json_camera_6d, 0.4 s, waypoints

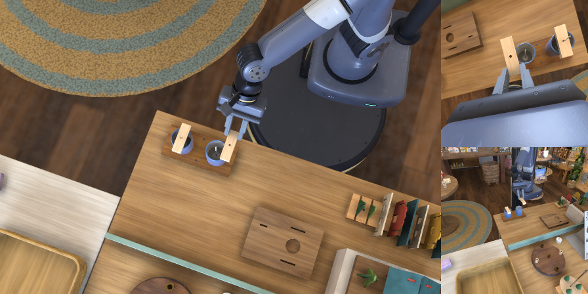R 35 -37 1279, -17 67 72, -94 -33 8, 25. Base. Camera 1374, 0 -24 -97
{"arm": {"position": [0.035, -0.037, 1.279], "rotation": [-0.294, 0.660, -0.692, -0.940, -0.331, 0.083], "gripper": 0.025}, "base": [0.000, 0.000, 0.000]}

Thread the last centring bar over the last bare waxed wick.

{"arm": {"position": [0.004, -0.036, 1.288], "rotation": [-0.294, 0.660, -0.692, -0.940, -0.331, 0.084], "gripper": 0.001}, "base": [0.000, 0.000, 0.000]}
